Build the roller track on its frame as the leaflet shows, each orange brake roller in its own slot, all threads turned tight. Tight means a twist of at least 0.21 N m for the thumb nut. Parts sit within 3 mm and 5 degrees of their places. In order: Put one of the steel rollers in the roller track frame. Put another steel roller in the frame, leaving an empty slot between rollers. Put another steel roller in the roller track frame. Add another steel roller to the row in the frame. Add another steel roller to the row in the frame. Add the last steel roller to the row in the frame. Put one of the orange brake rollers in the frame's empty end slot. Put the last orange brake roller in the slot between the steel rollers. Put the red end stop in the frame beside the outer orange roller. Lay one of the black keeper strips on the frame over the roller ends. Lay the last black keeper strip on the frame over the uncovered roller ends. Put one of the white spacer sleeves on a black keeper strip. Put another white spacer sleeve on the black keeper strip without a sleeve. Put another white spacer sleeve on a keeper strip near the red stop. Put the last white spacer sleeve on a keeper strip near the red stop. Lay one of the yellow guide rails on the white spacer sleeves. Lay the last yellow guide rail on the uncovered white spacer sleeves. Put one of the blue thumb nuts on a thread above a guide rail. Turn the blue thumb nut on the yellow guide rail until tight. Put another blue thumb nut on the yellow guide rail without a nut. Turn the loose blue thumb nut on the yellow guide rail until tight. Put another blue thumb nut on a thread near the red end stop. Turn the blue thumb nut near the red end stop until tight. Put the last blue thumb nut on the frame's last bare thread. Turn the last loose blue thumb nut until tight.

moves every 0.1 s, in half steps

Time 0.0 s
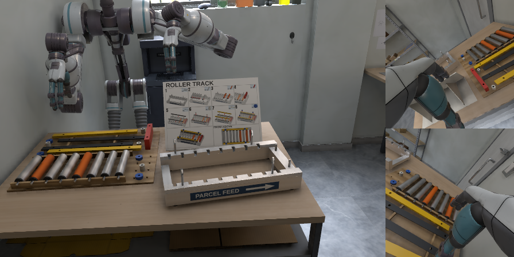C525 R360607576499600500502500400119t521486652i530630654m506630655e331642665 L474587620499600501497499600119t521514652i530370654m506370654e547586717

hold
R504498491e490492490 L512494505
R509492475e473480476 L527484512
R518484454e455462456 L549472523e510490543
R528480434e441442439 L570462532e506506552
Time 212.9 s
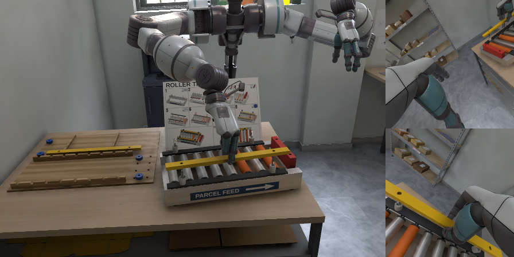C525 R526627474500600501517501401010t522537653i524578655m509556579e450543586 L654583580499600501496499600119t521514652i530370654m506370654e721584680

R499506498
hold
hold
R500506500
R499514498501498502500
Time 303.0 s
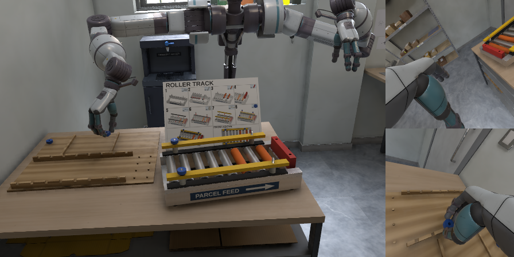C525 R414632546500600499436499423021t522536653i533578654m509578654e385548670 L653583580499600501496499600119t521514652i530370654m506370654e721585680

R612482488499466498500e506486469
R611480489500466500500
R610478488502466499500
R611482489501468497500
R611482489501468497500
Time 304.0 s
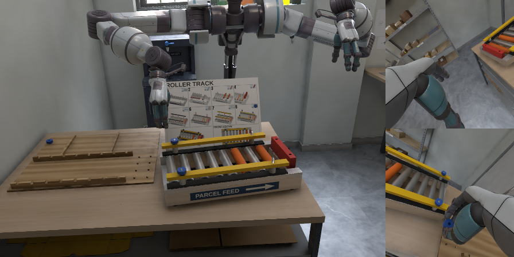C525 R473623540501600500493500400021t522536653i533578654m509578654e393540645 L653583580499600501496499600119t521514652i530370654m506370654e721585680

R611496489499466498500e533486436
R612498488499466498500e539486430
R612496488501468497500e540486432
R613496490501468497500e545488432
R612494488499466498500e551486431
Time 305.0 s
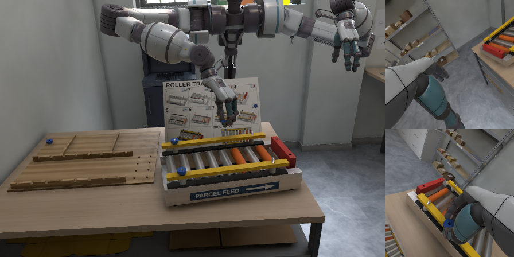C525 R533621535500600501552501415021t522536653i534578654m509578654e420533607 L653583580499600501496499600119t521514652i530370654m506370654e721585680

R608496489499468498500e572492440
R602496490499470498500e570492448
R571516495502478499500e551510460
R538522495499488498500e530510479
R511524499e509516491
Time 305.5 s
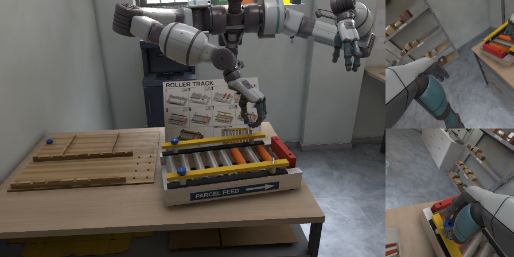C525 R554624533500600502570501429021t522537653i534578654m508578654e436532595 L654583580499600501496499600119t521514652i530370654m506370654e721585680

R502504499e500502500
Re496504502
hold
hold
R500502496503500496500
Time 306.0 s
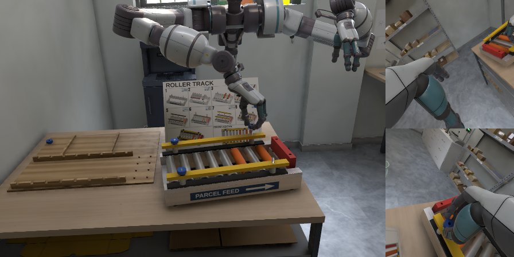C525 R555625533501600501570500429021t522537653i534578654m508578654e436533595 L653583580499600501496499600119t521514652i530370654m506370654e720585680

R499502494504500495500
R497506495
R499506498
R500510500
R500514500
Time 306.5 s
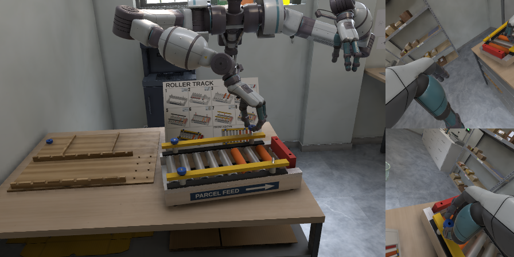C525 R555626532503600503570500429021t522537653i534578654m508578654e436534595 L653583580499600501496499600119t521514652i530370654m506370654e720585680

R500512500
hold
hold
hold
R500508500
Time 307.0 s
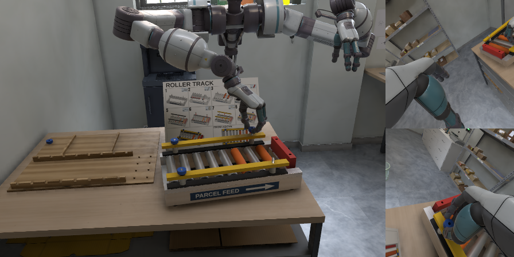C525 R555628532503600503570500429021t522537653i534578654m508578654e436535595 L653583580499600501496499600119t521514652i530370654m506370654e720585680

R500514500t500508498i499496499m500496499
R500512500t500503500i500499500m500499500
Rt500499500i500501500m500501500
hold
Ri500501500m500501500
Rt500499500i500501500m500501500
Rt500497500i500503500m500503500
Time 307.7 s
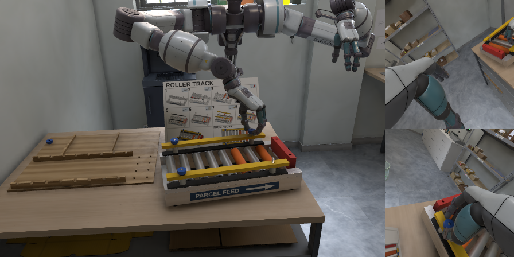C525 R555630532503600503570500429024t522535653i534579654m508579655e436537594 L653583580499600501496499600119t521514652i530370654m506370654e720585680

Rt500494500i500506500m500506500
Rt500495500
Rt500498500
R497500499
R484500491495500498500t500501500
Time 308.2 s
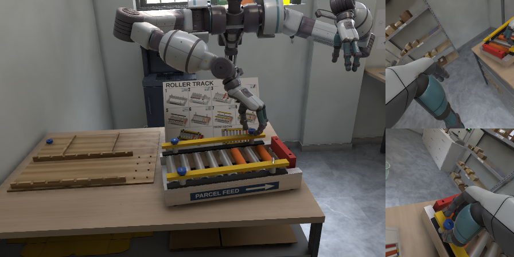C525 R554630532503600503570500429035t521530653i534585654m509585655e436537594 L653583580499600501496499600119t521514652i530370654m506370654e720585680

R473500480491502496500e478504514
R491502475492502498500e498502501
R522500479
R547500506
R553502537
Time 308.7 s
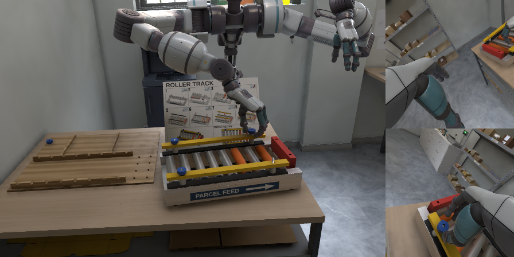C525 R555630528504600498570496429039t517526653i534585654m508585655e437538594 L653583580499600501496499600119t521514652i530370654m506370654e720585680

R537502559
R512500559t507510499e486506508
R474500540t502504500e466496521
R449500515t500501500
R439502481
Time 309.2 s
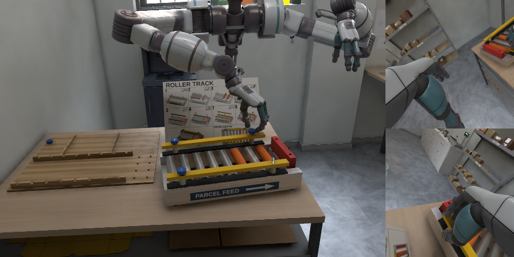C525 R556630540505600497570495429037t522531653i534585654m510592656e433539597 L654583580499600501496499600119t521514652i530370654m506370654e721585680

R438502454m499493498
R456504440503502501500t500499500m498485496e497488504
R481504440i497493499m500486496e518490488
R516504459i497489498m500497499e533496477
R547504486i499496500m500501501e540502473
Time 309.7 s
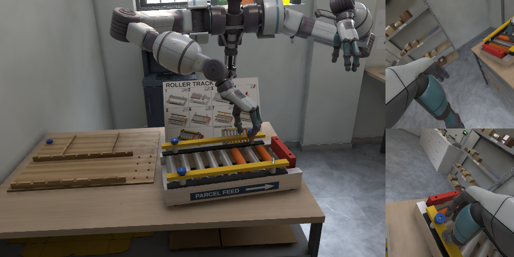C525 R549630527505600499570496429033t522530653i534585654m509583653e433537596 L653583580499600501496499600119t521514652i530370654m506370654e720585680

R562498516i500500501m500503501e535504476
R558500543i500501500e523508483
R538502561i500501500e503510496
R511498558t506509500e485506510
R474500540e467502523
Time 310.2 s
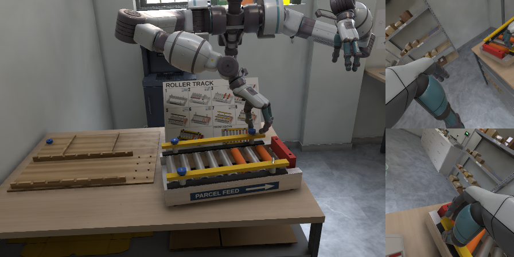C525 R560630537504600498570496429036t521529653i534586655m509586654e437538594 L654583580499600500496500600119t521514652i530370654m506370654e721585680

R449504515t500501500e456500529
R439502481e462494526
R437502452m499494499e477488520
R455504438m498485498e496488505
R480504438i498493499m499485497e517492489
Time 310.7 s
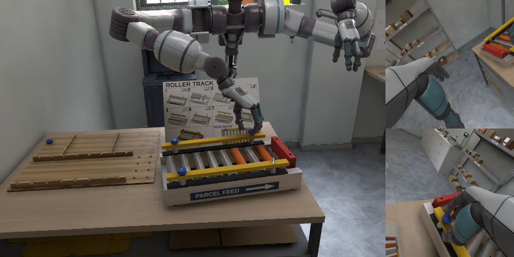C525 R549629532505600498571495429039t522531653i535593656m509587655e431536598 L654583580499600500496500600119t521514652i530370654m506370654e721584680

R515508462i498490498m500497499e532502475
R549496485i499496499m500501500e540500473
R562498518i500499500m500503501e537504475
R558500543i500501501e524508485
R537502559m500501500e503512496
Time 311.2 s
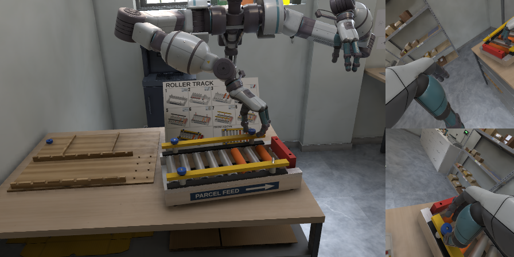C525 R558630531504600499570496429041t516523654i533585655m509585655e438537593 L653583580499600501496499600119t521514652i530370654m506370654e720585680

R511498558t507509499i500501500e482508510
R474504540t502503500e464504522
R449500512e457496530
R439500481e464490526
R438502454e477488520
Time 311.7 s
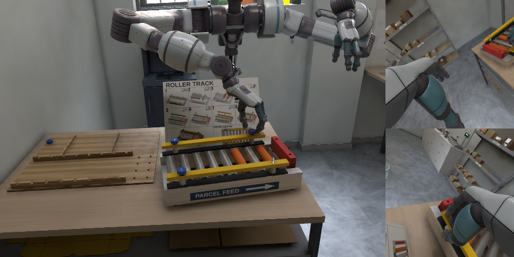C525 R554630538505600497571495429041t522531654i533586655m511599657e432537597 L654583580499600500496500600119t521514652i530370654m506370654e721585680

R457506442m498485497e497490504
R480504438i498493499m499485497e515492490
R515508460i498490498m500497499e532500475
R548500483i499496499m500501500e539502472
R563494515i500499500m500503501e535504476
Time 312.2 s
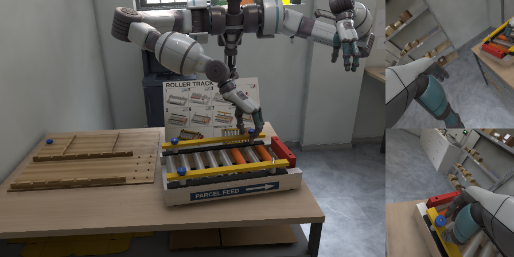C525 R552631527505600499570496429033t522531654i533584654m509584654e436536594 L653583580499600501496499600119t521514652i530370654m506370654e720585680

R559498545i500501501e524508485
R536502562m500501500e504510498
R512502559t507509499e486510508
R476502539e466504521
R449502515t500501500e456498529
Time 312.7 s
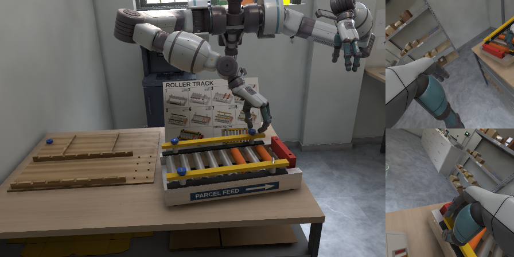C525 R559631539504600498570496429034t522531653i533585655m509586654e435538595 L654583580499600501496499600119t521514652i530370654m506370654e721585680

R438498479t499499500e463490527
R438502454e477488520
R456502440m498485497e497488504
R480504438m499485496e515492490
R516506459i498489498m500497499e531500478
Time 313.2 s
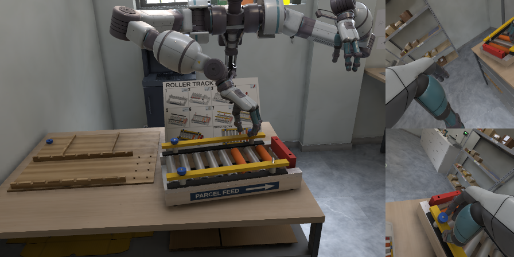C525 R548631529504600498570496429035t521530653i534588655m509584654e432536597 L653583580499600501496499600119t521514652i530370654m506370654e721585680

R548498483i500496499m500501501e540500473
R562498518i500500499m500503501e535504476
R557504546i500501500e521512484
R537500559i500501500m500501500e501510497
R512500559t508509499e484510509
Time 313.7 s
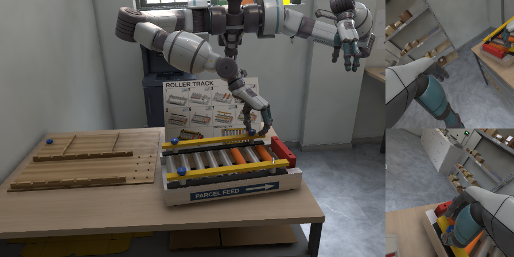C525 R560630534504600498570496429038t519527653i533585654m509585654e439537593 L653583580499600501496499600119t521514652i530370654m506370654e721585680

R474500540t503504500e467504523
R448500513t501501500e457496530
R439500481t499500500e464490526
R438504454e476490518
R456504440m498485497e497490504
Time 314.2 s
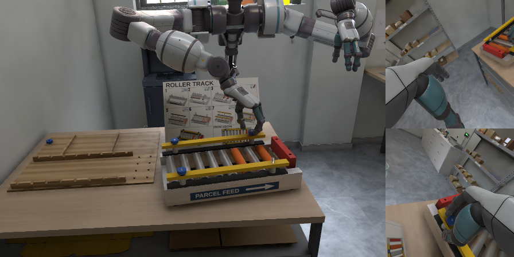C525 R551630535505600498571495430042t522531653i536591655m510596657e431536598 L654583580499600500496500600119t521514652i530370654m506370654e721585680

R478506439m499485496e517492489
R515506457i498490499m500497499e533498477
R546504484m500501501e539504472
R563496515i500499500m500503501e535502476
R555502543i500501500e522508486
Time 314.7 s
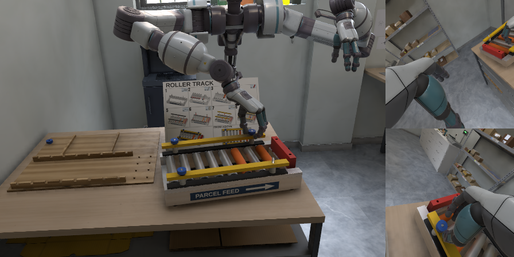C525 R555631528504600499570496429036t517528653i534584654m509585654e438536593 L653583580499600501496499600119t521514652i530370654m506370654e720585680

R516496537e495504503
R477500517t508509500e475502516
R469504501t504507500
Rt501502500
R498502501t499499500
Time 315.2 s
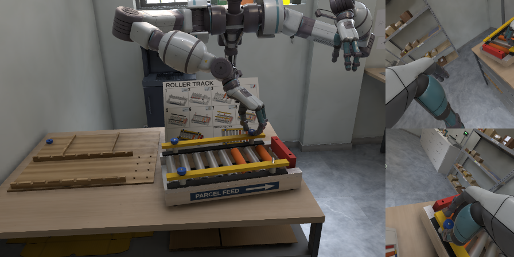C525 R554631533504600498570495429033t523532653i534585654m509585654e435536595 L653583580499600500496500600119t521514652i530370654m506370654e721585680

hold
R499498498
R484500488
R475500475
R493502470
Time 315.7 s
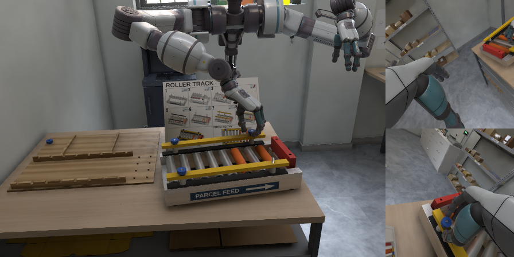C525 R552631530504600498570496429035t522530653i534585654m509585654e434536596 L653583580499600500496499600119t521514652i530370654m506370654e721585680

R522500474
R547502506e531500481
R553500539e522502486
R538500561t505505500e503508496
R513502561t508511499e486512508
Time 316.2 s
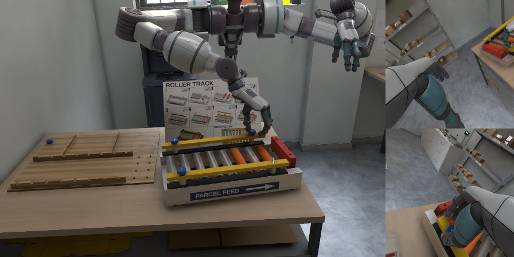C525 R560631534504600499570496429038t520527654i534585654m509585654e439537592 L653583580499600501496499600119t521514652i530370654m506370654e720585680

R476500539t503505499e464502522
R450500514t500501500e455496530
R438504482e462494526
R437502452e477486520
R456506440t499499500m498486497e497488504
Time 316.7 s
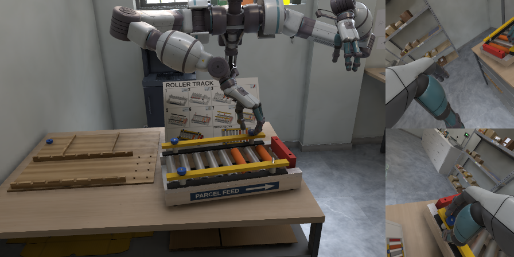C525 R551630535505600498571495430042t522531653i536591655m510595656e431536598 L654583580499600500496500600119t521514652i530370654m506370654e721585680

R481506440m499486497e517492489
R516508459i498491499m500497499e533498477
R548498483m500501500e540500473
R562498518i500499500m500503501e533506477
R557504546i500501500e521512484
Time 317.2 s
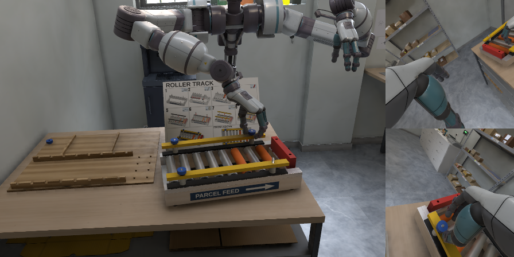C525 R555631528504600499570496429037t516527653i533584654m509585654e438535593 L653583580499600501496499600119t521514652i530370654m506370654e720585680

R537498559t506504500e504510498
R512500559t508509500e484510509
R476500539e466504521
R449504515t500501500e456500529
R438496479e463488527
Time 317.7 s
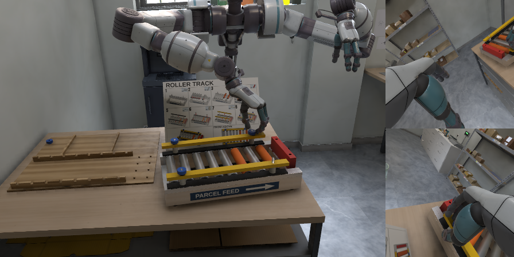C525 R556631539505600498570495429037t522531653i533585654m510592656e434537596 L654583580499600500496500600119t521514652i530370654m506370654e721585680

R438502454t499499500m499494498e477486520
R457502439m498485496e497488504
R480502438m499485496e517492489
R514504458500502500500i498490499m500496499e531498478
R548498483m500501501e540500473
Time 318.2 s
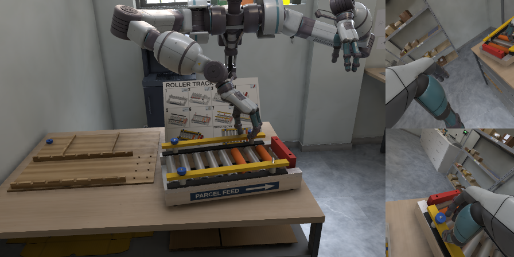C525 R549631527505600499570496429034t522530653i534586654m509583653e435534596 L653583580499600501497499600119t521514652i530370654m506370654e720585680

R563498515i500499500m500503501
R559504545i500501500
R538500561t507503500
R515502565t515508500i500501500
R477500540t505505500e468500520
